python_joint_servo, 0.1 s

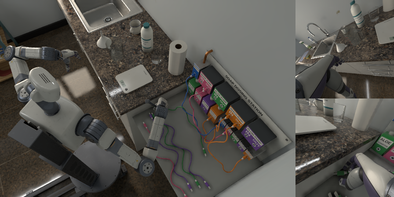R joints -6 51 13 113 66 -66 20, 478 -360 33, 1 40 -92, 100 -3 0, 16, tips 15 25 124, 15 69 126, 6 43 74, -10 40 66, -21 39 59. L joints 93 60 -60 140 79 -103 75, 402 199 272, 0 0 -100, -100 0 0, 96, tips 15 12 123, 21 -106 124, 4 -106 125, -13 -107 122, -28 -104 102. Torso joints 632. Base. Camera -152 -688 1375, 42 26 -87, 47 -88 -4
right.servo_j([-0.112, 0.886, 0.219, 1.981, 1.145, -1.159, 0.355])
right.gripper.move(0.016)
right.move_thumb(0.015, 0.025, 0.124)
right.move_index(0.015, 0.069, 0.126)
right.move_middle(0.006, 0.043, 0.074)
right.move_ring(-0.010, 0.040, 0.066)
right.move_little(-0.021, 0.039, 0.059)
left.servo_j([1.625, 1.043, -1.042, 2.442, 1.387, -1.790, 1.302])
left.gripper.move(0.096)
left.move_thumb(0.015, 0.012, 0.123)
left.move_index(0.021, -0.106, 0.124)
left.move_middle(0.004, -0.106, 0.125)
left.move_ring(-0.013, -0.107, 0.122)
left.move_little(-0.028, -0.104, 0.102)
torso.move(0.632)
base.move(0.000, 0.000, 0.000)

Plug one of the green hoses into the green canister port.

right.servo_j([-0.108, 0.872, 0.199, 1.960, 1.130, -1.138, 0.338])
right.move_index(0.015, 0.068, 0.126)
right.move_middle(0.006, 0.044, 0.075)
right.move_little(-0.022, 0.039, 0.059)
